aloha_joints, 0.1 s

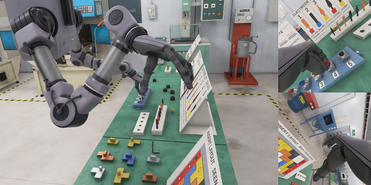R joints 25 32 122 -7 -104 -2, 483 -506 468, 2 -57 -82, 96 -23 19, 96, tips 15 -12 123, 26 105 124, 5 106 125, -16 106 122, -40 102 103. L joints -19 38 103 43 -42 -10, 388 430 71, 3 -1 -100, -97 25 -3, 4, tips 15 -37 124, 22 -61 126, 5 -50 124, -12 -43 56, -28 -40 51. Torso joints 638. Base. Camera 444 -1020 666, -5 93 -38, 100 3 -6
[-0.340, 0.662, 1.791, 0.745, -0.739, -0.173, 0.04, 0.015, -0.037, 0.124, 0.022, -0.061, 0.126, 0.005, -0.050, 0.124, -0.012, -0.043, 0.056, -0.028, -0.040, 0.051, 0.439, 0.559, 2.129, -0.117, -1.811, -0.027, 1.00, 0.015, -0.012, 0.123, 0.026, 0.105, 0.124, 0.005, 0.106, 0.125, -0.016, 0.106, 0.122, -0.040, 0.102, 0.103, 0.638, 0.000, 0.000, 0.000]

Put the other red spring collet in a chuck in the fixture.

[-0.344, 0.665, 1.793, 0.745, -0.741, -0.159, 0.04, 0.015, -0.036, 0.124, 0.022, -0.062, 0.126, 0.005, -0.051, 0.124, -0.012, -0.043, 0.056, -0.028, -0.040, 0.051, 0.439, 0.559, 2.130, -0.116, -1.812, -0.026, 1.00, 0.015, -0.012, 0.123, 0.026, 0.105, 0.124, 0.005, 0.106, 0.125, -0.016, 0.106, 0.122, -0.040, 0.102, 0.103, 0.638, 0.000, 0.000, 0.000]
